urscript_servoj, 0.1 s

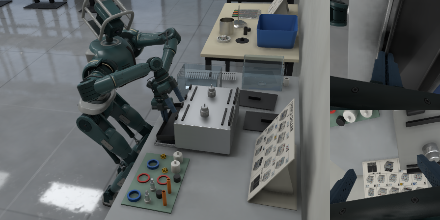R joints 140 66 -122 113 -93 80 -137, 481 -346 283, 48 -13 -87, 3 99 -13, 110. L joints 107 -14 -118 93 -82 56 12, 352 -135 42, 14 -6 -99, 99 -1 14, 2. Torso joints 264. Base. Camera 852 -1670 1158, -26 80 -55, 96 27 -7
servoj([2.4408, 1.1527, -2.1232, 1.9661, -1.6166, 1.4047, -2.3935]) # right
rq_move(0) # right
servoj([1.8746, -0.2431, -2.0569, 1.6165, -1.4303, 0.9860, 0.2044]) # left
rq_move(249) # left
set_torso([0.264])
set_base([0.000, 0.000, 0.0000])

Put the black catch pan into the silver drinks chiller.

servoj([1.8843, -0.2365, -2.0622, 1.6515, -1.4458, 0.9749, 0.2333]) # left
rq_move(255) # left
set_base([0.000, 0.000, -0.0001])
